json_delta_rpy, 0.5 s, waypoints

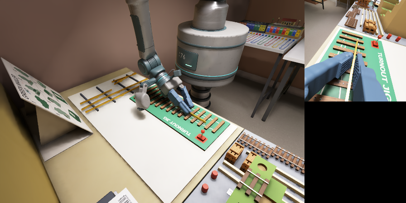R 368 244 716, -14 86 -49, 99 15 0, 7. Base. Camera 744 575 1126, -43 -67 -60, -83 56 -2

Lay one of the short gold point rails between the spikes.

{"arm": {"position": {"x": 19.7, "y": -24.5, "z": 18.1}, "rotation": {"roll": -0.2, "pitch": 0.0, "yaw": -6.3}, "grip": 0.10}, "base": {"forward": 0.2, "left": -0.1, "turn_left": 0.0}}
